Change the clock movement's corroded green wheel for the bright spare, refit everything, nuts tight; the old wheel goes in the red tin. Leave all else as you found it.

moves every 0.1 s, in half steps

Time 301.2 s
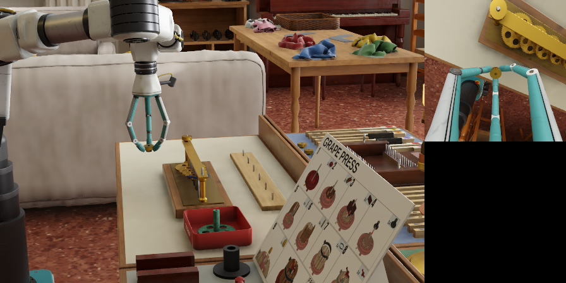C515 R457629713500600500512500401021t500485698i514509699m484510699e458533630

R556476406499420502500
R555478408500416500500
R554480410498414499500
R552480409498412499500
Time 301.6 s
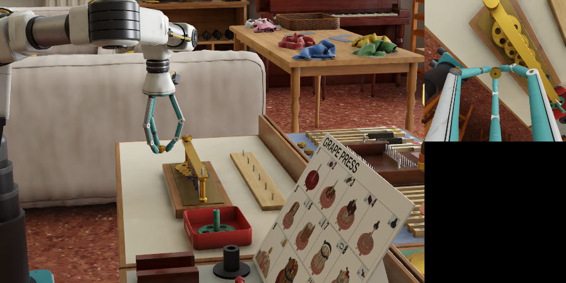C515 R466625699500600500554500416021t500485699i514509699m484510699e449535615

R552480411498412499500
R554480410500412500500e444510433
R552480411500412500500
R552478409498412499500
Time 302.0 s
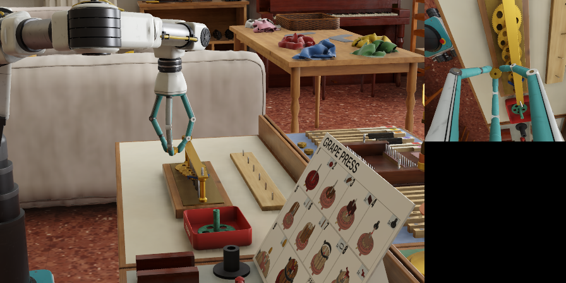C515 R474623684500600500586501449021t500485699i514509699m484510699e441536604

R552478409498414499500
R555478408499416497500
R556478406500418500500i485494495m515492494
R557478402500422500500
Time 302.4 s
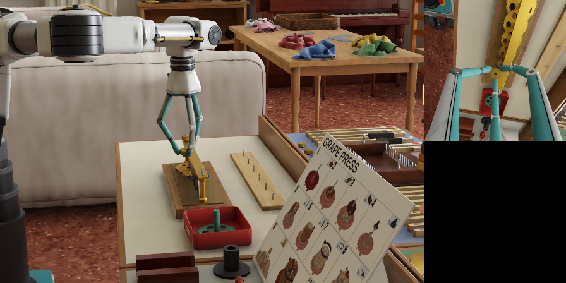C515 R483620669500600500600500492021t500485699i514509699m484510699e433539597

R557480402500428500500
R551484413498440499500
R542490426498452499500
R528502451498468499500
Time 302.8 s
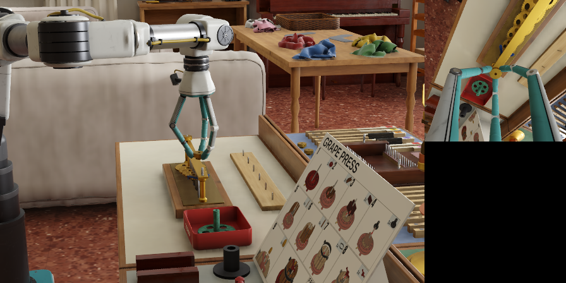C515 R491618656500600500597500524021t500485699i514509699m483510699e428541593

R515512472498478499500e492500493
R507516488t500506498i488495496m514493495
R501512496t500504499i490496497m512495496
hold
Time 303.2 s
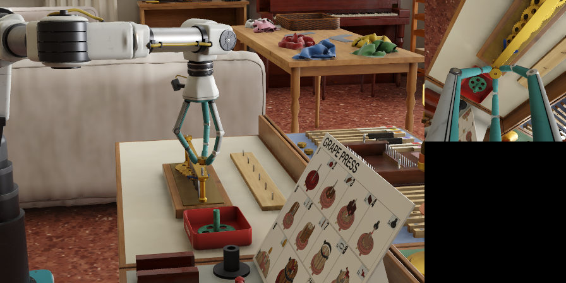C515 R493620653500600500595500530022t500484699i514509699m484510699e428541593

Rm513494495
R497498501501500498500i490496497
hold
hold
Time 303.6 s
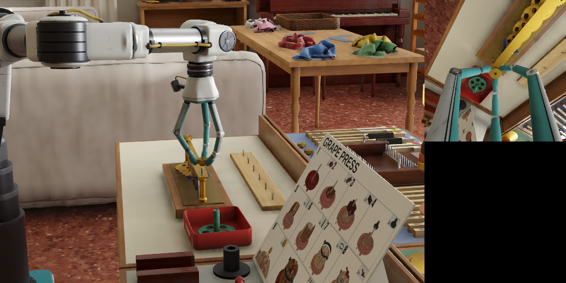C515 R493621653500600500595500530022t500484699i514509699m484510699e427541592

hold
R497498503
R496500505
R496504505
R497506503
R497510503
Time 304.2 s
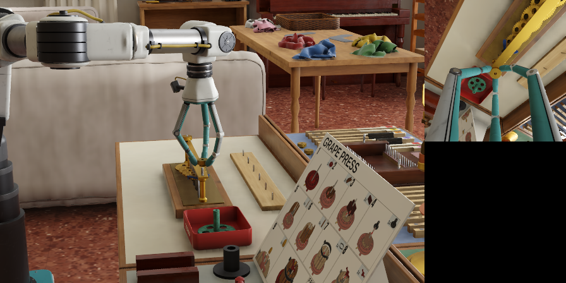C515 R493621653500600500595500530022t500484699i514509699m484510699e428541592

R497510501
R497510501
R497506501
R497504501
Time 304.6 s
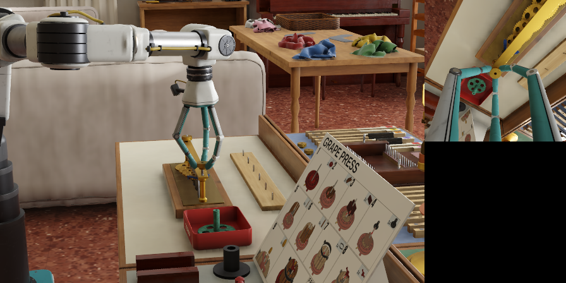C515 R493623653500600500595500530022t500484699i514509699m484509699e428541592

hold
hold
hold
R497502503
R497508503
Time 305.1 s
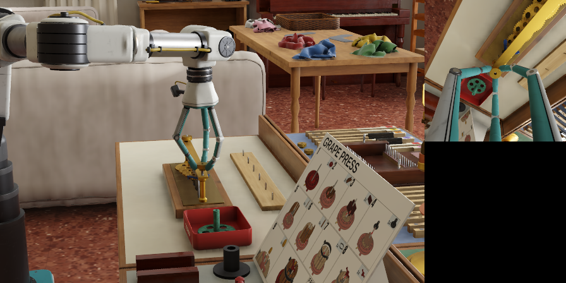C515 R493624653500600500595500530022t500484699i514509699m484509699e428542592

R497510501
R497508501
hold
hold
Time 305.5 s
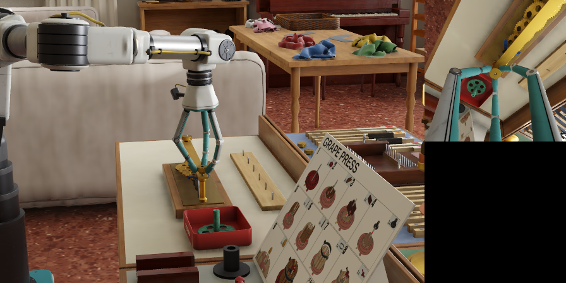C515 R493626653500600500595500530022t500484699i514509699m484509699e428542592

hold
hold
R497498503500544500500
R499496504500590500500
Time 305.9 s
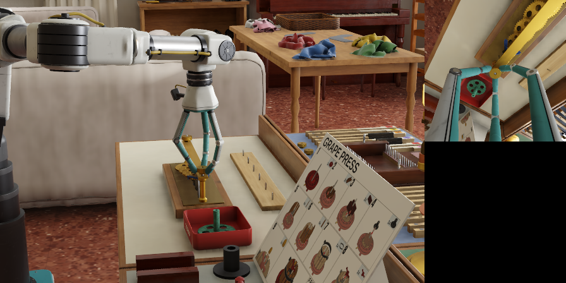C515 R492626653500600500596500527022t500484699i514508699m484510699e428542592

R499496504500626500500t499506499m514493496
R497496503500642500500t499507498i487496496m515492495e500498500
R497496503500648500500t499506499i489497497m513493496
R497496501500650500500t499505499m512493496
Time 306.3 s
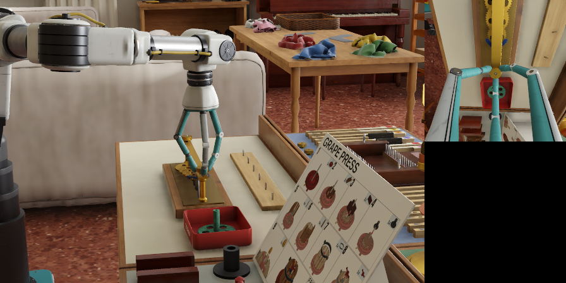C515 R493626653500600500591500458022t500484699i515509699m484510699e428542593

R497498501500650500500i488497496m513492496
R497498501500650500500t499506498i486496495m515491495e497498497
R496498500500650500500t499507497i485495494m516490494
R496496500500650500500t499508497i484494494
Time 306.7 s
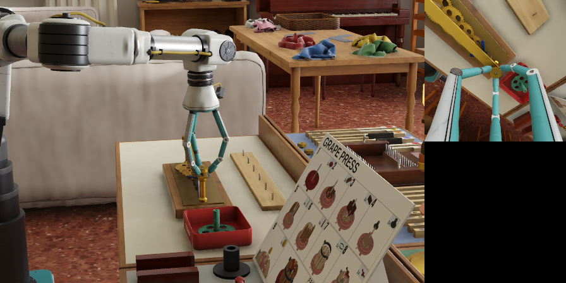C515 R493626653500600500532500405022t500485699i515509699m485511699e428542593

R495496502500650500500m515490494
R495496502500652500500m514490495e500498500
R495496502500652500500i483495495
R495496502500650500500
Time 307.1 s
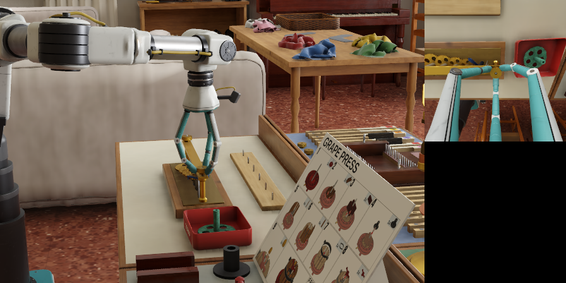C515 R493626653500600500453500412022t500485699i516509699m485510699e428542593

R493496502500650500500
R492496503500650500500t500507498i482496494m514489494e502496501
R492496503500650500500
R494496504500650500500
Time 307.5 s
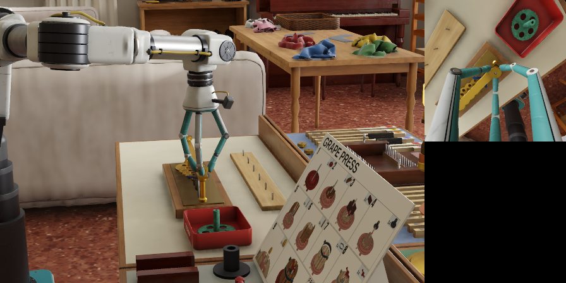C515 R493626653501600500404501473022t500483699i516508699m485509699e428541593

R494496504500650500500
R494496504502650501500
R495496507502650501500
R496496505502650501500e502496501
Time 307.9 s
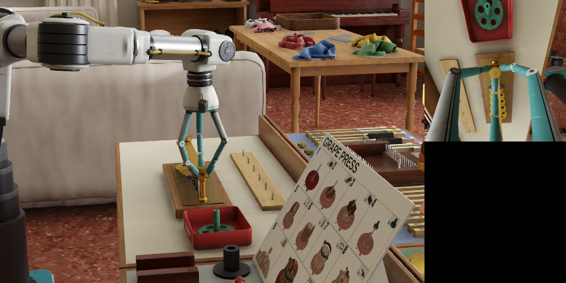C515 R493626653500600500414500551022t500483699i515508699m485508699e428542592

R496496505500650500500t500510497i483498495m514492495
R498496506500650500500
R498496506500650500500
R498496506500650500500
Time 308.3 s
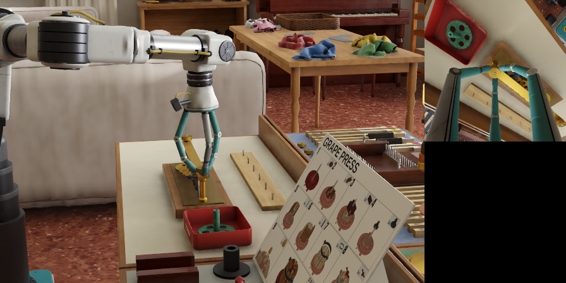C515 R493626653500600500477500597022t500483699i515508699m484508699e428541593

R498496506500652500500e502500501
R498496506500644500500
R499496504502606501500
R499496504502562501500
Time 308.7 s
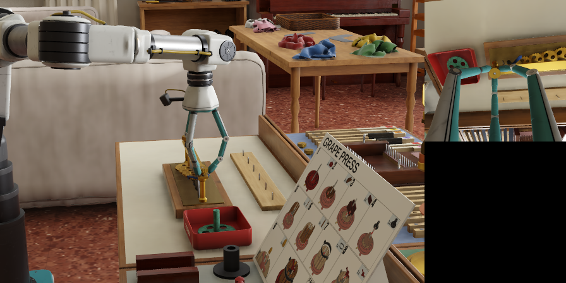C515 R492626653500600500550500586022t500483699i513508699m483508699e428541593

hold
Ri486497496m516494495
hold
hold
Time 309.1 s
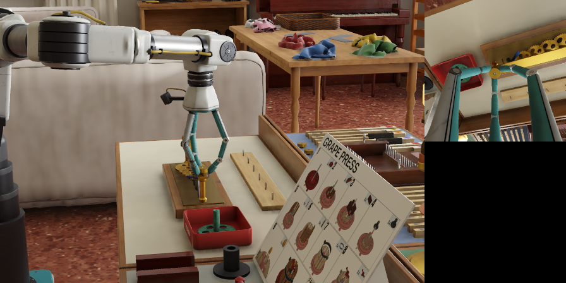C515 R492626653499600500561500580022t500483699i513508699m483508699e428541593

R499496504501496498500t500507498i490497497m512495496
R499496502501492498500t500502499i496499499m504498499
R501496503500488500500t500499500i500501500m499500500
R502496501500480500500t500499500i501501500m499501500
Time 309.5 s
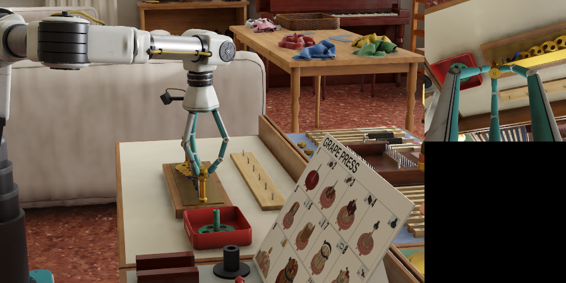C515 R493626653500600500558500582025t500481699i514509699m482508699e428541593

R502498501498444499500t500499500i501501500m499502500
R500498500498404499500t500499500i502501500m498502500e500498500
R500498500500372500500t500498500i503502500m497502500
R497498501500358500500m499501500
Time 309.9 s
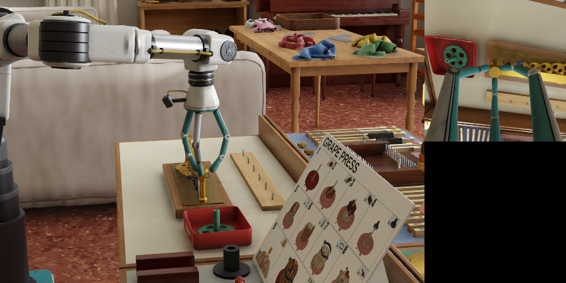C515 R493626653500600500512500599031t500478700i517511699m479510699e428541593

R497498501500352500500t500498500i503501500
R497498501500350500500i502501500m500501500e497500497
R497496501500350500500m500501500
R497496503500350500500i501500500
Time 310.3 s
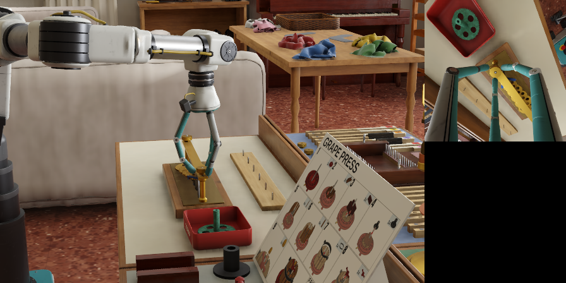C515 R493626653500600500437500578033t500477700i520512699m480511699e428541593

R497496503500350500500
R497498501500348500500e497502497
R497498501500348500500
R497496501500348500500
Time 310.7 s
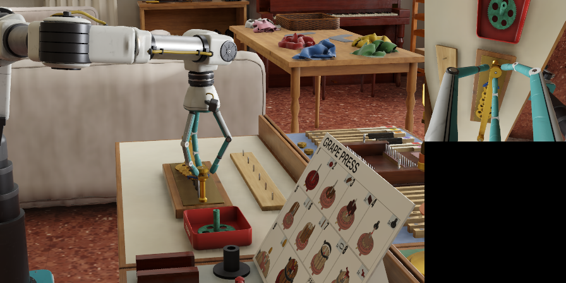C515 R493626653500600500400500507034t500477700i520511700m480511699e428541593

R497496501500350500500
R497496501500350500500e497500497
R497498501500350500500
R497496501500348500500
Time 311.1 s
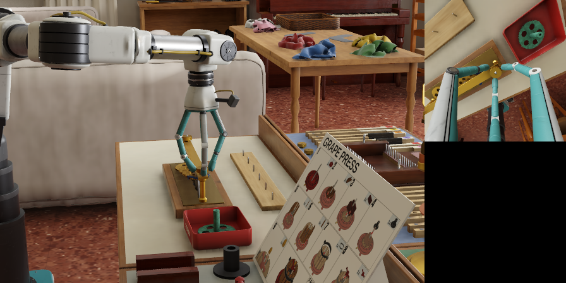C515 R493626653500600500426500433034t500477700i520511700m480511699e428542593

R497496501500348500500
R497496501502348501500e495500496
R497498501502350501500
R497498501500350500500
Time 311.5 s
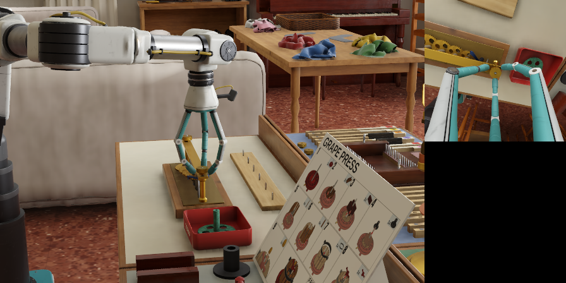C515 R493626653500600500498500400034t500477700i520511700m480511699e428542593

R497498501500350500500
R497498501500348500500
R497496501500348500500e497500497
R497496501500348500500
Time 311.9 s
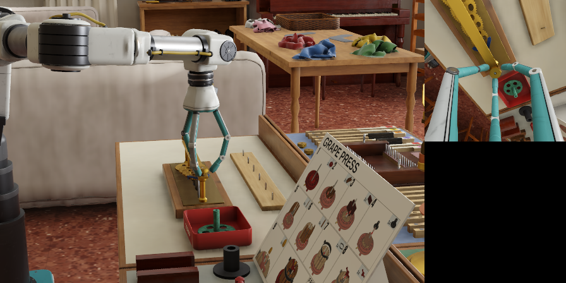C515 R493626653500600500572500430034t500477700i520511700m480511699e428542593

R497496501500350500500
R499496502500350500500
R497498501500350500500e500500500
R499498502500356500500t500503500i498499500m502499500
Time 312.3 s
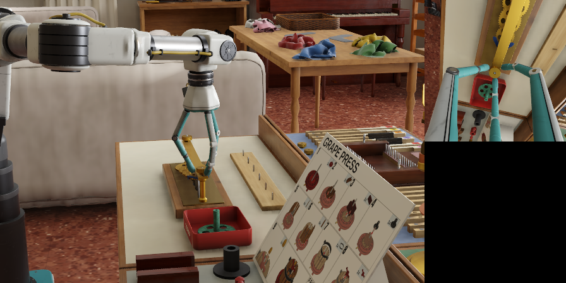C515 R493626653500600500600500504033t500477700i520511700m480511699e428542593

R497498501500392500500t500505500i496498500m504498500
R497498501500432500500t500505500i496498500m504498500
R497498501500470500500t500501500i496498500m504498500
R497496501500500500500i496497500m504498500
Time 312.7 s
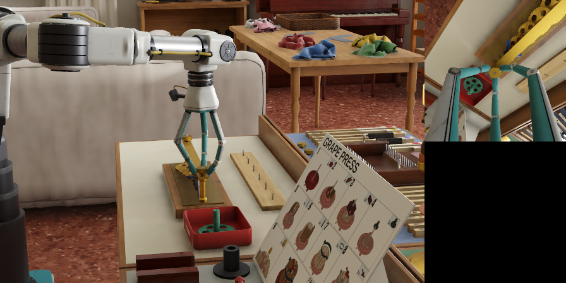C515 R493626653500600500591500540025t500480700i515509700m483509700e428542593

R499496502500546500500i496497500m500501500
R497498503500592500500t500504499i497498499m503499499
R497498501500626500500t500509498i492497497m509495497e502498501
R497498501500644500500t500510497i490497496m511492496
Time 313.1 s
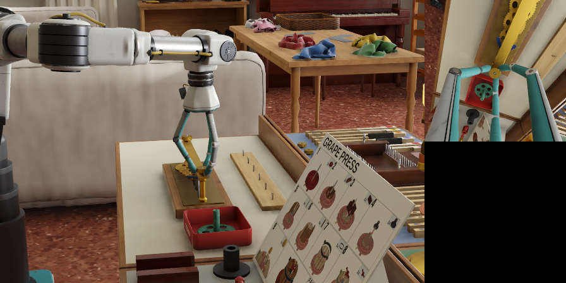C515 R493626653500600500600500495022t500482699i515507699m485510700e428542593

R497496501500650500500t500507497i489498496m510491496
R497496501500652500500t500507498
R497496501500654500500e500498500
R497496501500654500500i489498497
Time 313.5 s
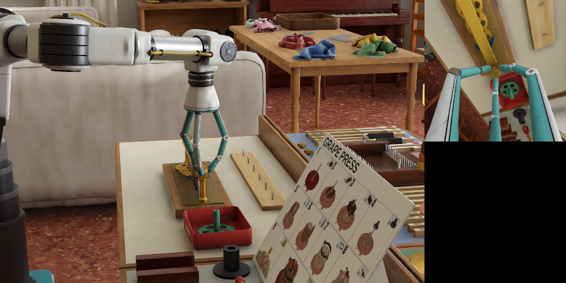C515 R493626653500600500565500424022t500483699i514507699m484510700e428542593

R497496501500654500500
R497496503500652500500
R497496503498652499500t500506498i489499497m510490496
R497496503498652499500i488498496e502498501
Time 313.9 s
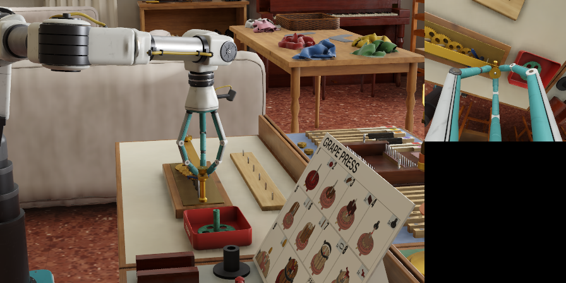C515 R493626653500600500488500401022t500483699i514508699m484510700e428542593

R497496503500654500500t500507498i486497496m512488495
R497496503500654500500t500508497i484496495m513488494
R497496503500654500500m514487494e500498500
R496496505500652500500m513488494
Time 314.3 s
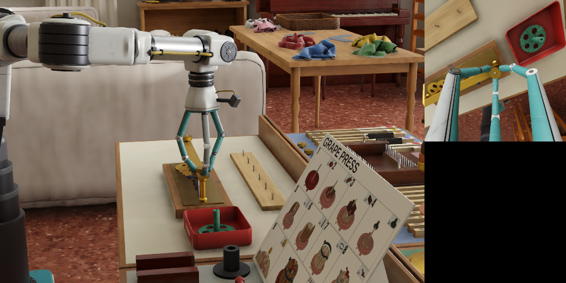C515 R493626653500600500419500442021t500483698i514508699m484510699e428542593

R496496505500652500500t500508498i483497495
R496496505500652500500
R496496505500654500500e502498501
R498496506498654499500
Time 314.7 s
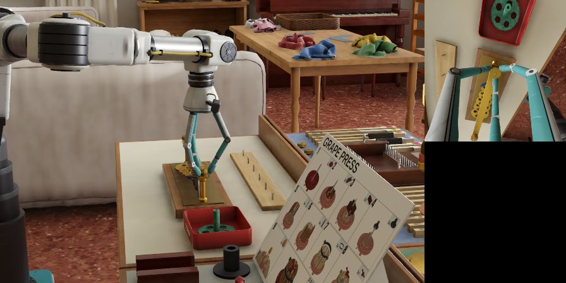C515 R493626652499600500402499520021t500483699i514508699m485509699e428542593

R498496506498654499500
R500496506500652500500
R500496506501652498500e500498500
R500496506501652498500
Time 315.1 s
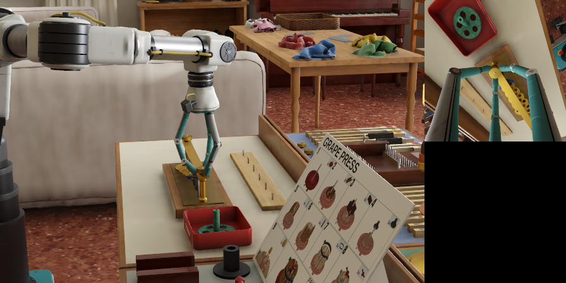C515 R493626653499600500448500585021t500483699i514508699m485509699e428542593

R500496504501654498500i483498495
R500496504500654500500
R503496503500654500500e502498501
R501496503500646500500
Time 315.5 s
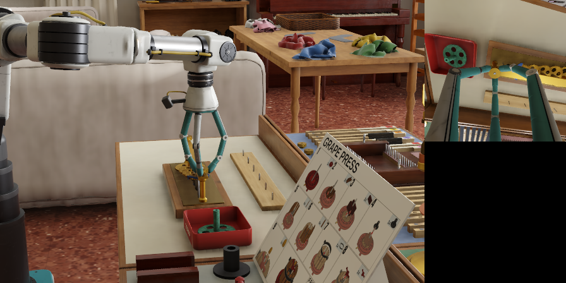C515 R492626653499600500527500596021t500483699i513508699m484509699e428541593

R501496503498608499500
hold
hold
hold
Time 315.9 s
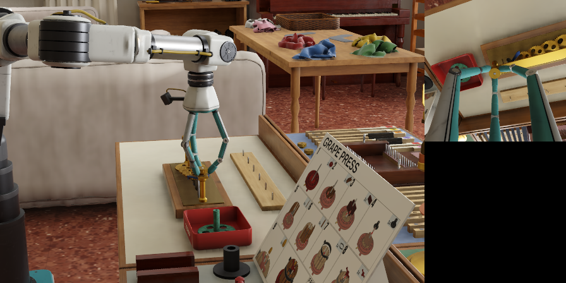C515 R492626653499600500560501580021t500483699i513508699m483508699e428541593

R502496501501502498500
hold
hold
R502496501501496498500t500507498i488499496m511492496
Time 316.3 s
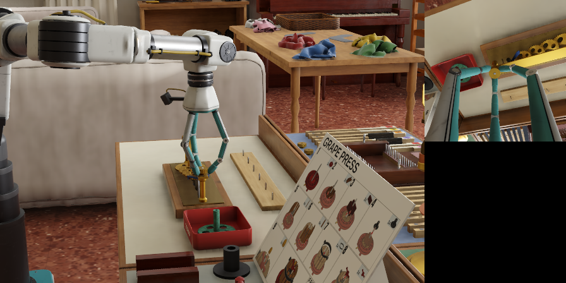C515 R493626653499600500561500580021t500482699i513508699m484508699e428541593

R502496501500494500500t500502499i496500499m504497499
R502496501500490500500t500499500i501500500m499500500
R502496501500480500500t500499500i501501500m499501500
R500496500501444498500t500499500i501501500m498501500
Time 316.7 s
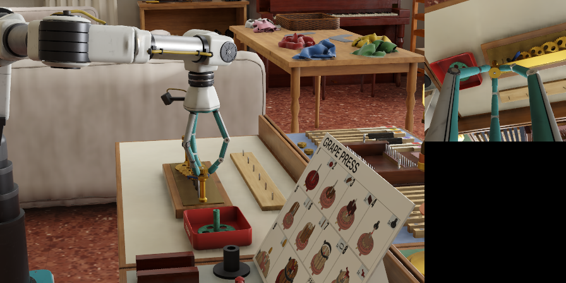C515 R493626653499600500555500583026t500480699i515509699m482509699e428541593

R500496500501404498500t500499500i501502500m498501500
R497498501501372498500t500497500i502502500m497502500e497500497
R497498501498358499500m499501500
R497498501498352499500t500499500i502501500
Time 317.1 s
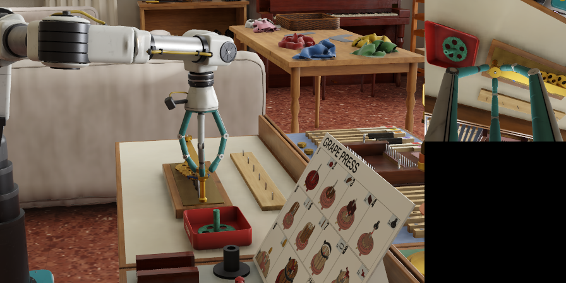C515 R493626653500600500493500600032t500477699i517511700m480511699e428541593

R497496501500350500500i503501500
R497496501500348500500e500502500
R497496501500348500500m500501500
R497496501500350500500
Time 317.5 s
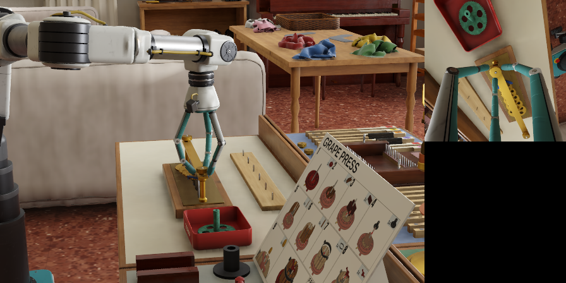C515 R493626653500600500423500563033t500477699i520512700m480511699e428541593

R497498501500350500500t500499500
R497498501500350500500e497500497
R497498501501348498500
R497496503501348498500
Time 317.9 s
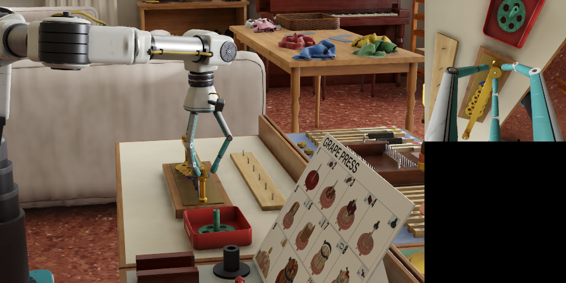C515 R493626653500600500401500487034t500476699i520512700m480511699e428541593

R497496503500348500500
R497498501500350500500e502500501
R497498501500350500500
R497496501500350500500
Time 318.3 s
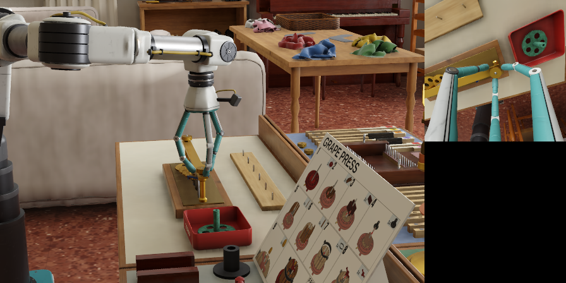C515 R493626653500600500441500419034t500476699i520512700m480511699e428542593

R497496501500348500500
R497496501500348500500
R497498501500348500500e500500500
R497498501500350500500
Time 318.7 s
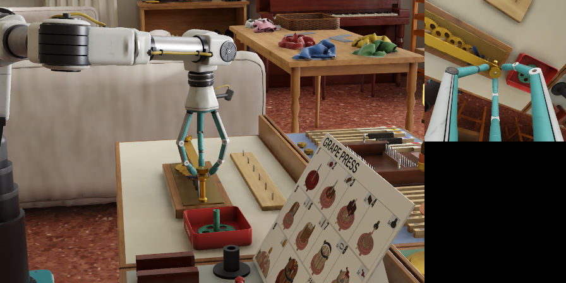C515 R493626653500600500518500402034t500476699i520512700m480511699e428542593

R497496501500350500500
R497498501500350500500
R497498501500348500500e497502497
R497498501500348500500
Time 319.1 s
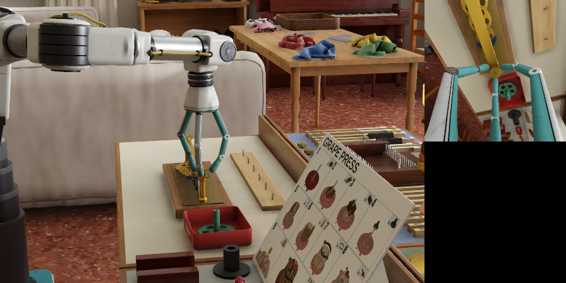C515 R493626653500600500584500446034t500476699i520512700m480511699e428542593

R497496501500348500500
R497496501500350500500
R497496501500356500500t500503500i497498500m502499500e500500500
R499498502500392500500t500505500i496497500m504498500
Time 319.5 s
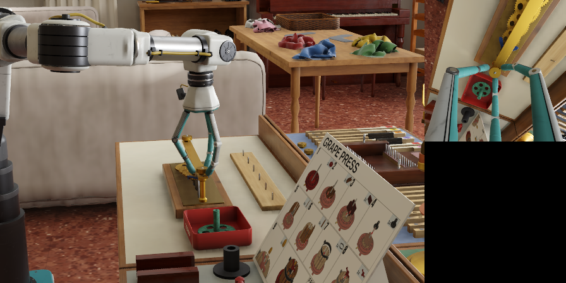C515 R493626653500600500598500522031t500478699i518511700m481511699e428543593

R499498502500434500500t500505500i496497500m504498500
Rt500505500i495497500m504498500
R497498501500500500500t500500499i495498500m504497500
R497496501500546500500t500502499i498499499m502499499
